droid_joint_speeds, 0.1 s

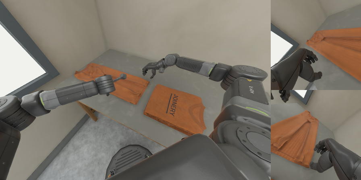R joints 78 67 -87 89 100 -37 -22, 547 -331 97, 11 9 -99, 80 58 14, 42, tips 15 18 124, 21 76 125, 4 76 125, -13 76 122, -27 78 109. L joints 81 15 -90 103 36 -100 101, 494 6 115, 12 4 -99, -95 -28 -12, 42, tips 15 -19 125, 21 -75 126, 4 -75 125, -12 -76 122, -28 -77 109. Torso joints 286. Base. Head -22 48. Camera 88 -32 572, 59 -25 -77, -37 -93 2

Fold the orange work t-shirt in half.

[-0.03, 0.00, -0.01, 0.00, 0.00, 0.04, -0.02, 0.56, 0.000, 0.000, 0.000, 0.000, 0.000, 0.000, 0.000, 0.000, 0.000, 0.000, 0.000, 0.000, 0.000, 0.000, 0.000, -0.03, -0.64, -0.07, -0.41, -0.03, -0.23, 0.22, 0.57, 0.000, 0.000, 0.000, 0.000, 0.000, 0.000, 0.000, 0.000, 0.000, 0.000, 0.000, 0.000, 0.000, 0.000, 0.000, -0.002, 0.000, 0.000, 0.00, 0.00, 0.00]
